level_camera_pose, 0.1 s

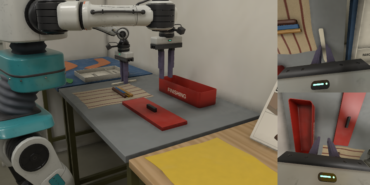R 113 287 1134, 0 100 0, -89 0 -46, 32. L -84 396 1446, 0 100 0, -54 0 84, 17. Base. Camera 408, 0 31 95, 100 1 0
R528572534500600500411500454032 L479599612500600500446500584017 B500500500

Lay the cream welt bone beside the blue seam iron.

L479594611500600500446500584000
